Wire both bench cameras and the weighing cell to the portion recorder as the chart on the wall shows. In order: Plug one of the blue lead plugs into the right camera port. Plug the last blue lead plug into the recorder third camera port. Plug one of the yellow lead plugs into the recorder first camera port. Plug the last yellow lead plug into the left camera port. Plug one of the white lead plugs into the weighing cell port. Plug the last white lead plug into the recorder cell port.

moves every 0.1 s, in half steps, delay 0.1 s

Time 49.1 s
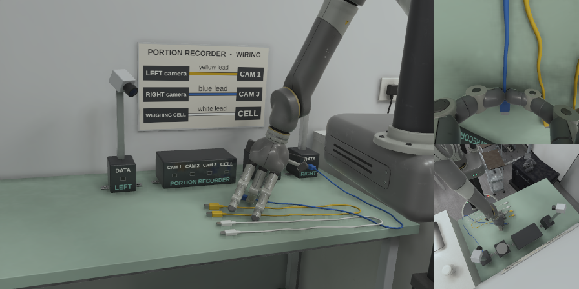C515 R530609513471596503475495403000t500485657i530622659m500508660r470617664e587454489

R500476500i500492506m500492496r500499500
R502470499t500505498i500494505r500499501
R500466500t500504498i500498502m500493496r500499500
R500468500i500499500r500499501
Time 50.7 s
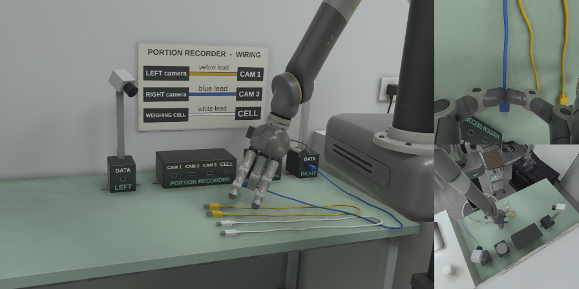C515 R529600513471596503475495403000t500485658i530611668m500507660r470610669e590448484

hold
hold
Ri500503498r500504496
Rr500504497
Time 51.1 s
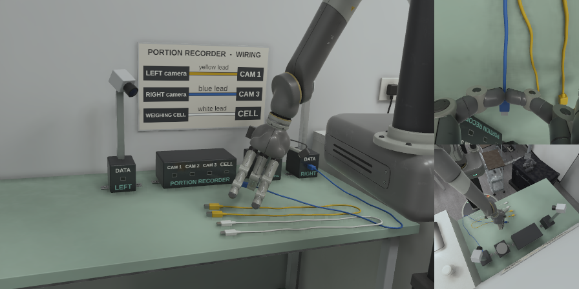C515 R529600513471596503475495403000t500485658i530613667m500507660r470616665e590448484

Ri500503498r500505496
Ri500503498r500507494
Ri500503498r500503497
Ri500503498r500503497
Ri500503498
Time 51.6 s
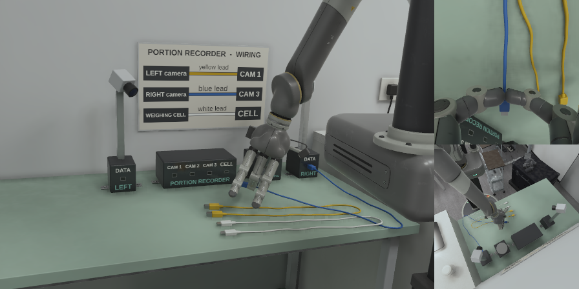C515 R529600513471596503475495403000t500485658i530617664m500507660r470622660e590448484

hold
hold
R496488500500508500500
R488478498500518500500
R478478494499530498500
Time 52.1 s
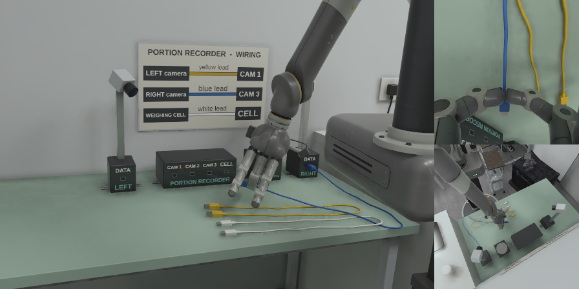C515 R529598513471596504470495405000t500485658i530618663m500507660r470621660e588445482

R467484494498538496500
R455492497500544496500
R452502500500550496500
R452508505498550496500
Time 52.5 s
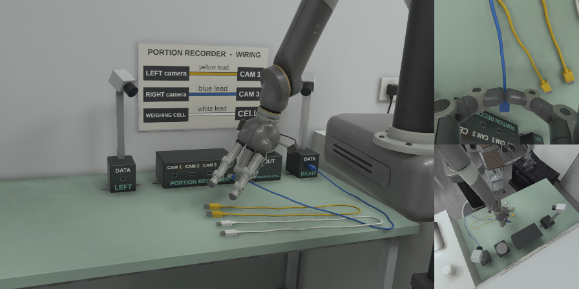C515 R522596512475596511447495416000t500485658i530618663m500507660r470621660e575441476

R453512513498550496500
R458514518500550496500e407518463
R462516522500548496500e414524466
R468516528498544496500e425528471
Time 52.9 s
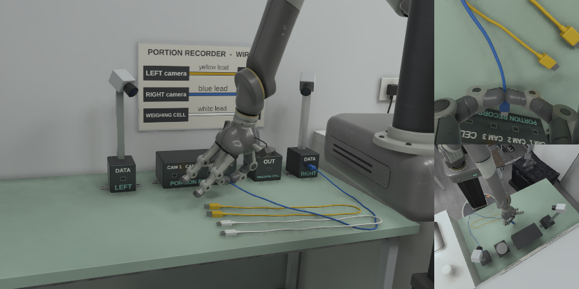C515 R512598515483597518418496443000t500485658i530618663m500507660r470621660e554443468

R476514530499538498500
R483510533499524498500
R485508532500510500500
R493504520502504499500
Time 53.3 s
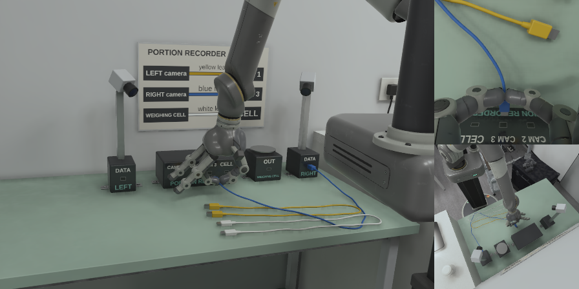C515 R506601522490597520405497468000t500485658i530618663m500507660r470621660e541449464

R499500507
hold
hold
hold
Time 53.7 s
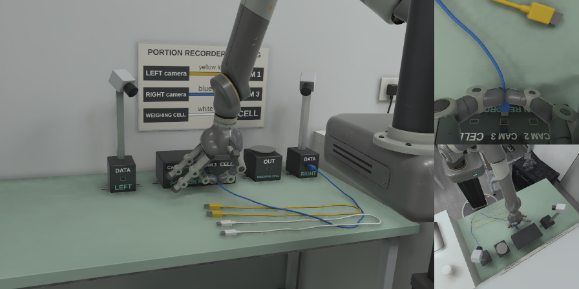C515 R505602524491597521405497470000t500485658i530618663m500507660r470621660e540451465

hold
R498496505
R496492510498500501500
R496494512
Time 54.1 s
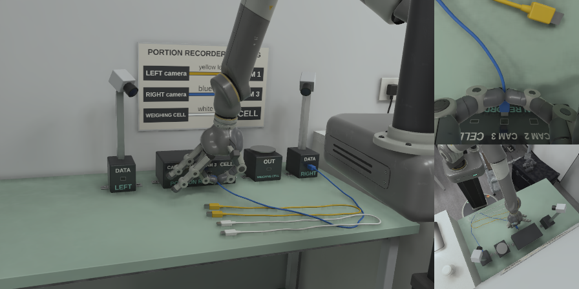C515 R505602525491597521405497470000t500485658i530618663m500507660r470621660e540451465

R495496515
R496498510499500498500
R497500508
R496500510
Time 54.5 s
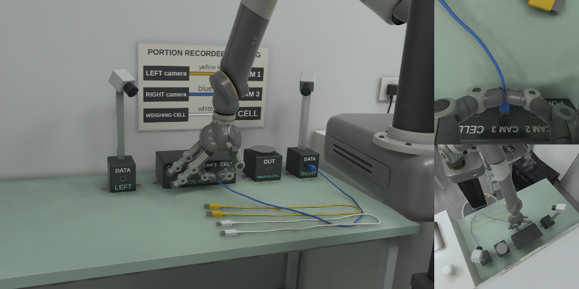C515 R504601527491598520405497470000t500485658i530618663m500507660r470621660e540452466

R498500510
hold
hold
R499498507501496502500
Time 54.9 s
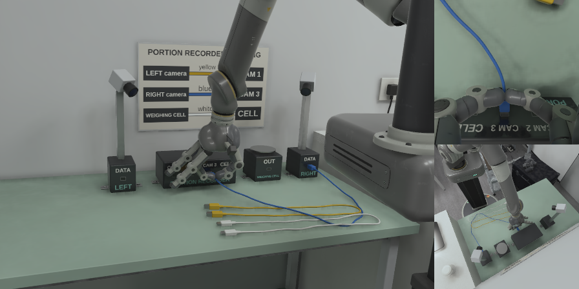C515 R504601529491598520405498470000t500485658i530618663m500507660r470621660e540453466

R496498510501492502500
R495498515500492500500
R494500516500492500500i500503497r500503497
R494500516500492500500
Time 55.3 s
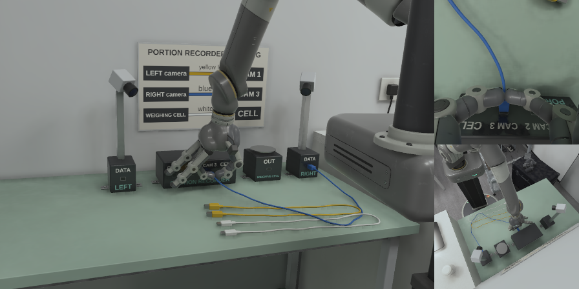C515 R503601530490598520406497466000t500485658i530618663m500507660r470621660e542453468

R492498518501492502500
R491498521i500503497r500503497
R490498524t500503498i500503497r500503497
R490500517502498499500i500503497
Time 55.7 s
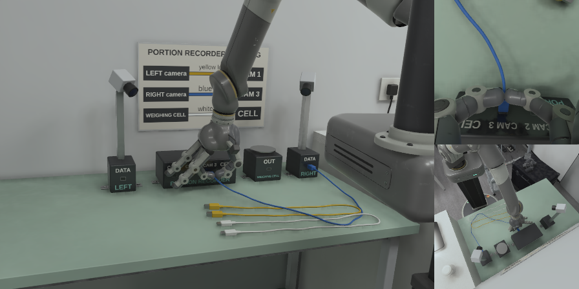C515 R503601531489598519408497462000t500485658i530616664m500507660r470620661e543454470

hold
R493498514
R496498510
R496498506
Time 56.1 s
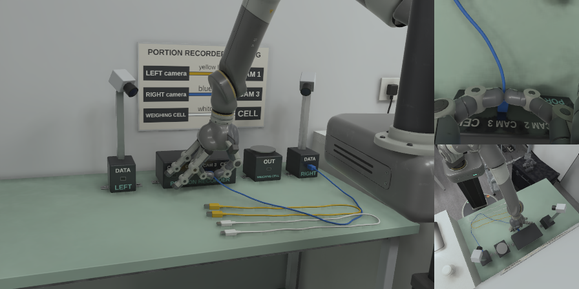C515 R503601531490598519408498462000t500484657i530613666m500507660r470619662e542454470

R499498503
R499498503
Ri500503498r500503497
hold
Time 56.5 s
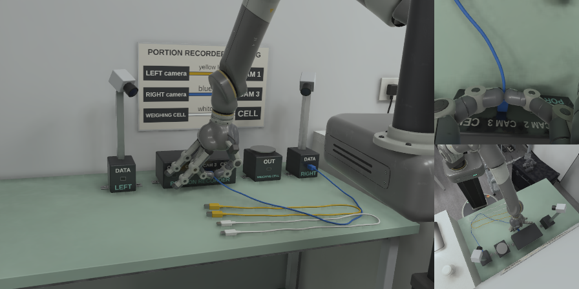C515 R503601531489597520408498462000t500484657i530613666m500507660r470619662e543454469

Rr500503497
Rt500500501i500505496m500508500r500505496
Rt500491502i500505496m500518500
R498500501t500489502i500505496m500520500
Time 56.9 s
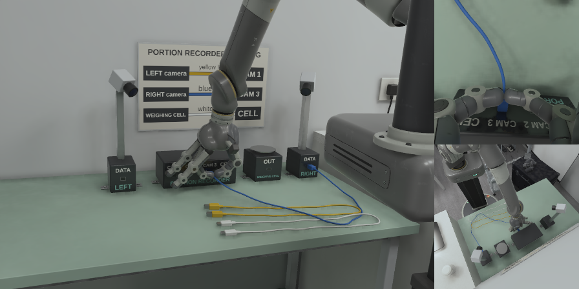C515 R503601531489597520408497462000t500484658i530616664m500507659r470617663e543454469

R500500500t500488502i500505495m500511501r500505496
R504498498t500491501i500505495m500502501
R506490484498496501500t500498499
R509480470500488500500t500502499i500503497m500498500
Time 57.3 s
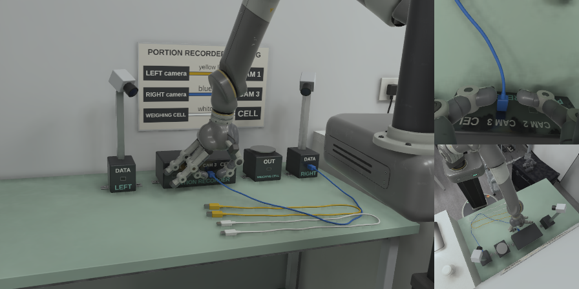C515 R503600531489597520408498461027t500473659i530620661m500524660r470623659e543453469

R510474466501474502500t500504499
R509476464501460502500i500503497
R511480463501452502500i500503497
R509482459501448502500i500506494
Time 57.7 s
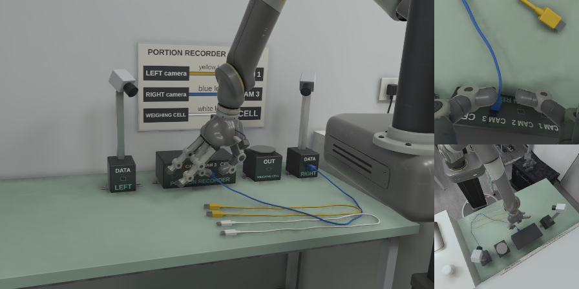C515 R505595524485597518417497444023t500476658i530618663m500522660r470623659e550446469

R508482456500446504500
R508484456500448504500
R508488456500448504500
R506496452499446503500
